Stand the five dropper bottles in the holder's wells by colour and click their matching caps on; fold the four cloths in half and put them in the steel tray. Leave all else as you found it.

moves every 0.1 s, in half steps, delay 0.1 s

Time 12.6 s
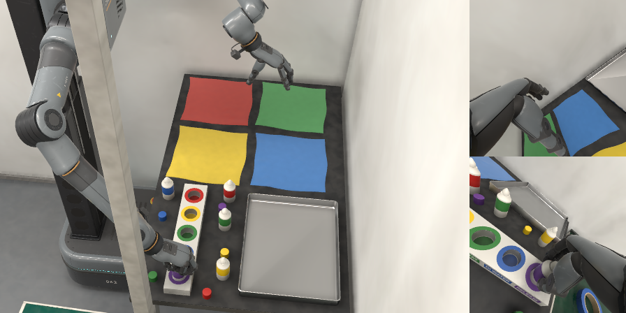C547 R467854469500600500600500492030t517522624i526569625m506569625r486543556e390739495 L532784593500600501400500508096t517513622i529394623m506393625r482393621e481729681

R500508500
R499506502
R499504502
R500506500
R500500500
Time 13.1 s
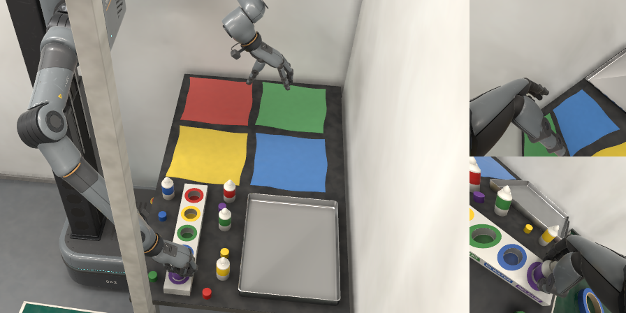C547 R467855469500600500600500492030t517522624i526569625m506569625r486543556e390740495 L532784593500600501400500508096t517513622i529394623m506393625r482393621e481729681

hold
hold
hold
hold
hold
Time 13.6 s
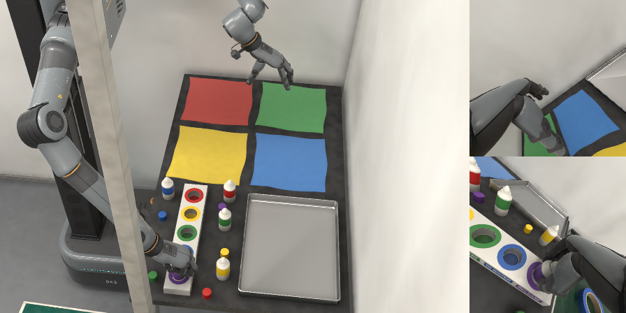C547 R467855469500600500600500492030t517522624i526569625m506569625r486543556e390740495 L532784593500600501400500508096t517513622i529394623m506393625r482393621e481729681

Rm500494498
Rt501506499i500498499m500497499
Rt500499500i500501500m500500501
Rm500501500
Rt500499500i500502500m500502500
Rt500498500i500502500m500502499
Rt500497500i500503500m500504500
Rt500491500i501509500m500510500r500498504
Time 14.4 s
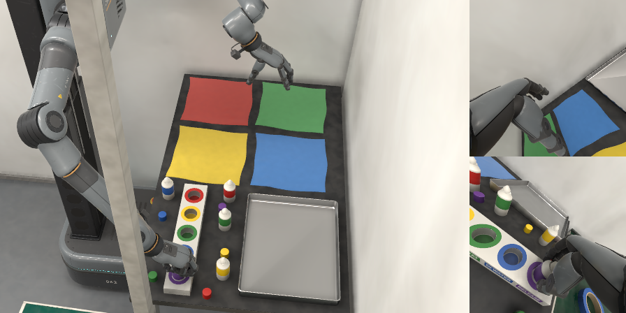C547 R467855469500600500600500492037t517518624i526572625m506572625r486543556e390740495 L532784593500600501400500508096t517513622i529394623m506393625r482393621e481729681

Rt500490500i501512500m500513500r500497506
Rt500493500r500498507
Rr500499506
Rm500501500r500500505
hold
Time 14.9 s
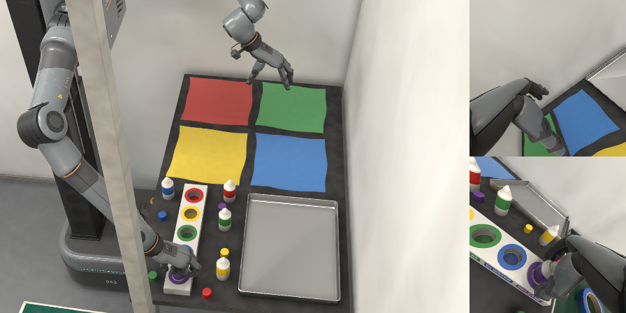C547 R467855469500600500600500492058t517509624i527584625m506584625r487540565e390740495 L532784593500600501400500508096t517513622i529394623m506393625r482393621e481729681

hold
R500498500
R500492500
R499482502
R499470502
R500456500
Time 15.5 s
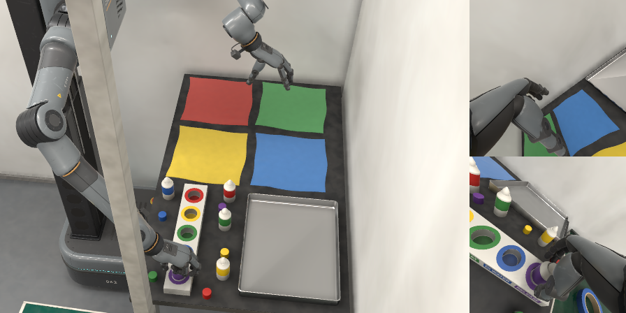C547 R466853469500600500600500492058t517509624i527584625m506584625r487541567e389737495 L532784593500600501400500508096t517513622i529394623m506393625r482393621e481729681

R500442500
R503434502
R521434506
R542442508
R562466511
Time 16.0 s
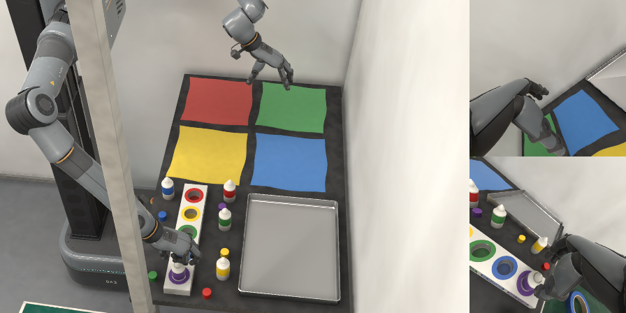C547 R470836470500600500600500492058t517509624i527584625m506584625r487541567e390723494 L531784593500600501400500508096t517513622i529394623m506393625r482393621e481729681

R574488513
R582498512
R582500512
R578514514
R567534512
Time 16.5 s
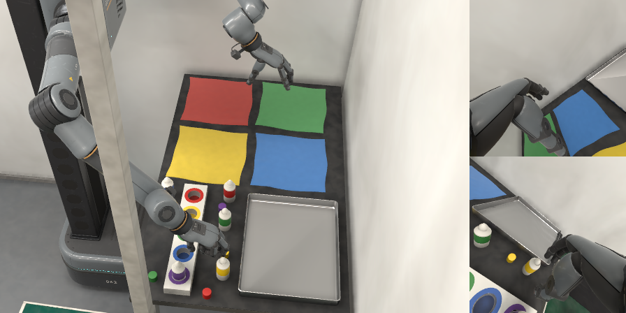C547 R491834473500600500600500492058t517509624i527584625m506584625r487541567e407726494 L532784593500600501400500508096t517513622i529394623m506393625r482393621e481729681

R543550506
R517560501
R502560497
R500554497
R501544498
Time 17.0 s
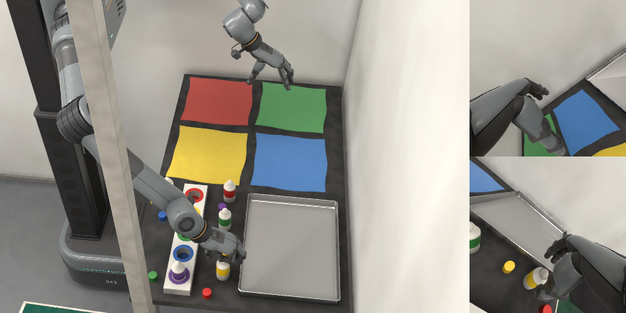C547 R498849474500600500600500492058t517509624i527584625m506584625r487541567e416739497 L532784593500600501400500508096t517513622i529394623m506393625r482393621e481729681

R500536500
R501524498
R501516498
R500508500
hold
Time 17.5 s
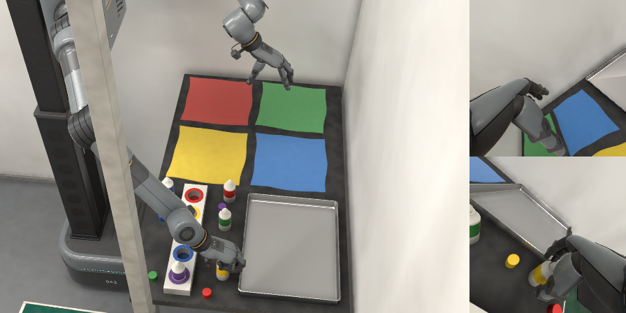C547 R498857474500600500600500492058t517509624i527584625m506584625r487541567e419743499 L532784593500600501400500508096t517513622i529394623m506393625r482393621e481729681

hold
hold
Rt500502500i500498500m500498500
Rt500505500i499495500m500495500
Rm500495500
Rt500504500i500495500m500495500
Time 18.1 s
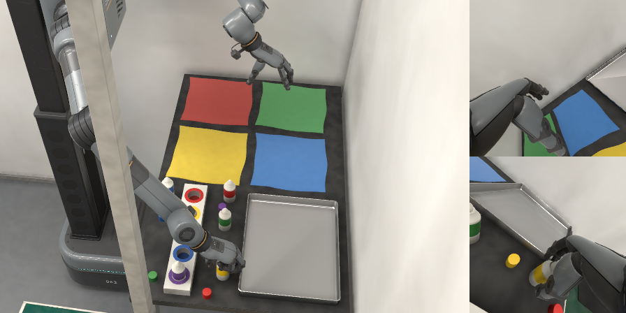C547 R498857474500600500600500492051t517513624i527580625m506580625r487541567e419743499 L532784593500600501400500508096t517513622i529394623m506393625r482393621e481729681

Rt500504500i500495500m500495500
Rt500504500i500495500m500495500
Rt500504500i500495500m500495500
Rt500504500i500495500m500495500
Rt500504500i500495500m500495500
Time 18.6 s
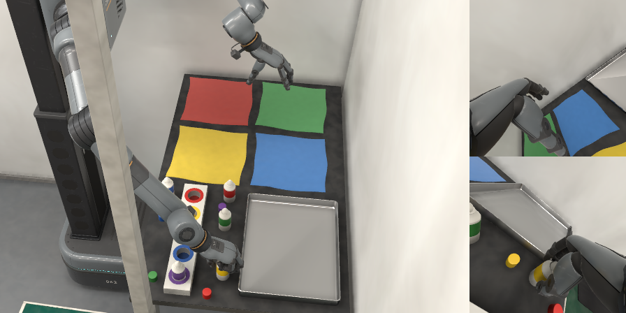C547 R498857474500600500600500492038t517518624i526573625m506573625r487541567e419743499 L532784593500600501400500508096t517513622i529394623m506393625r482393621e481729681

Rt500505500i500495500m500494500
Rt500505500i500495500m500494500
Rt500501500i500499500m500499500
Rt500506499i500499500m500498499
Rt501511498i500497499m500496498r500500497
Rt501515496i500494498m500493497
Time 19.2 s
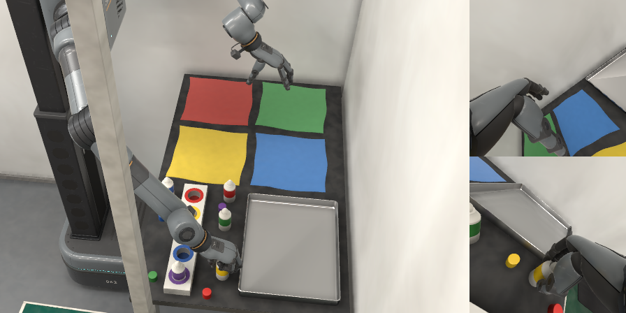C547 R498857474500600500600500492032t517521624i526569625m506569625r487541566e419743499 L532784593500600501400500508096t517513622i529394623m506393625r482393621e481729681

Rt501513497r500500497
Rt501514497i499493498m500492497r500500497
Rr500500497
Rm500492498r500500497
R500498500r500500497
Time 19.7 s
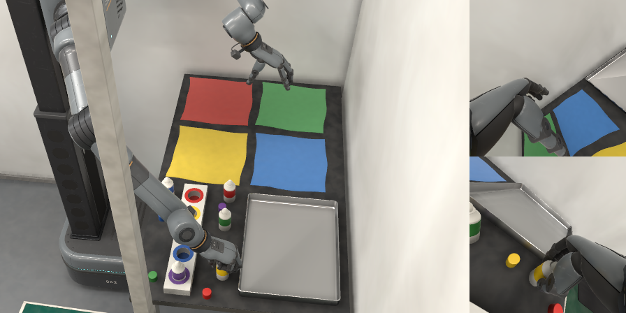C547 R498857474500600500600500492030t517522623i525568624m506569625r487541561e419743499 L532784593500600501400500508096t517513622i529394623m506393625r482393621e481729681

R500492500
R500482500r500501497
R498468499
R499454502501500498500
R493444512r500501499
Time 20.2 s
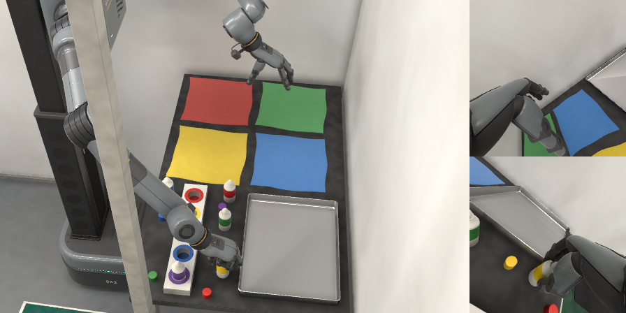C547 R498852474500600500600500492030t517522623i525568624m506569625r487542557e417741498 L532784593500600501400500508096t517513622i529394623m506393625r482393621e481729681

R487438523
R475454544
R465478567
R459494574
R462496577
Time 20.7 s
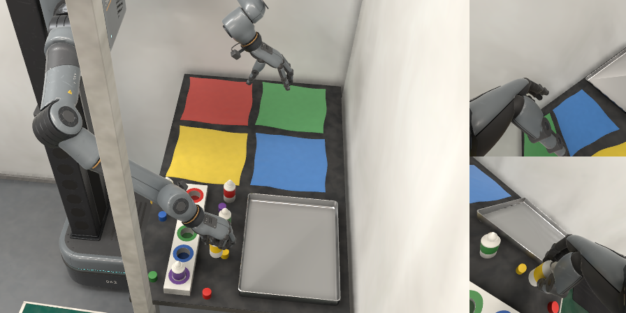C547 R491841488500600500600500492030t517522623i525568624m506569625r486542557e396739495 L532784593500600501400500508096t517513622i529394623m506393625r482393621e481729681

R460498578
R459500577
R459500577
R459500577
R461500574
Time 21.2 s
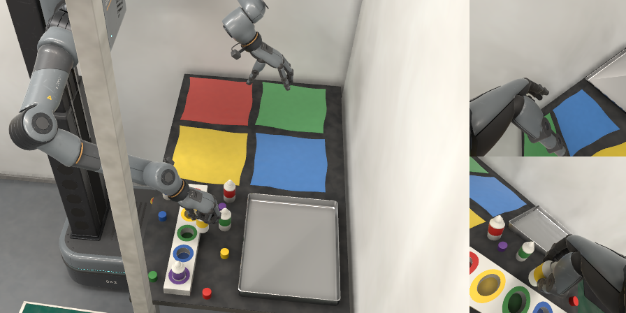C547 R480841509500600500600500492030t517522623i525568624m506569625r486542557e381745498 L532784593500600501400500508096t517513622i529394623m506393625r482393621e481729681

R462500570500500500500
R467502561
R473506553e477518513
R483516535e488520511
R492528517e496524512
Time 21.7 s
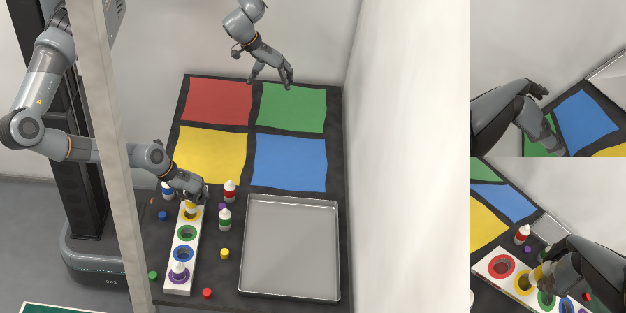C547 R472842524500600500600500492030t517522623i525568624m506569625r486542557e373751502 L532784593500600501400500508096t517513622i529394623m506393625r482393621e481729681

R498526506
R500518500
R500510500
hold
hold
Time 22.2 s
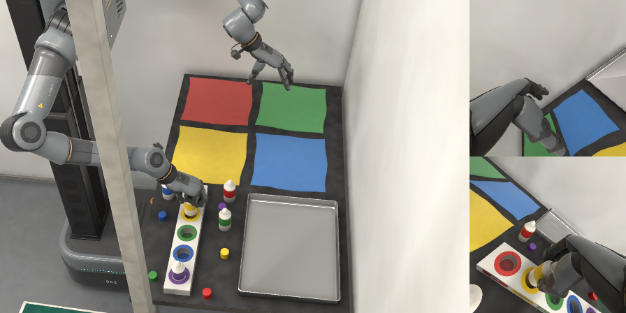C547 R472847525500600500600500492030t517522623i525568624m506569625r486542557e373755504 L532784593500600501400500508096t517513622i529394623m506393625r482393621e481729681

hold
R498500499
R497502500
R497506500
R497508500
R500510500
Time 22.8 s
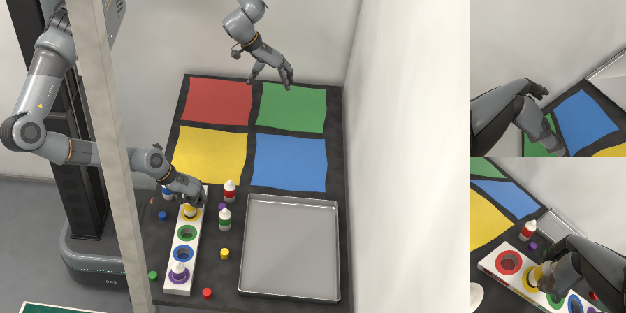C547 R472848525500600500600500492030t517522623i525568624m506569625r486542557e373755504 L532784593500600501400500508096t517513622i529394623m506393625r482393621e481729681

R500510500
R500510500
R500510500
R500510500
R500512500
